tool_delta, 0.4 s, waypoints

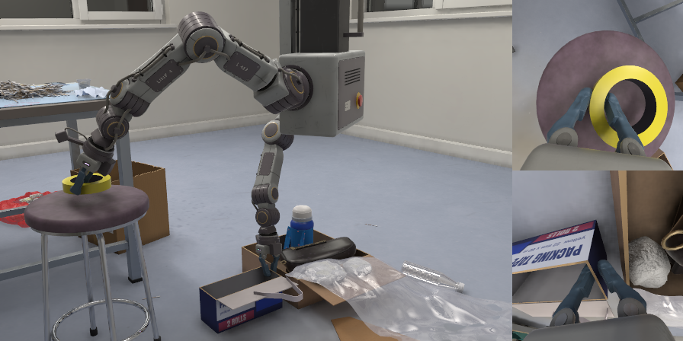R 27 730 1491, 2 97 -24, 82 12 56, 2. L -419 332 1146, -53 84 8, 12 -2 99, 16. Base. Camera 828, -1 26 97, 100 2 0

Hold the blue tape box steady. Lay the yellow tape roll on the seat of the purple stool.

R500500500500500500498 L487499523500501500484 B500500500
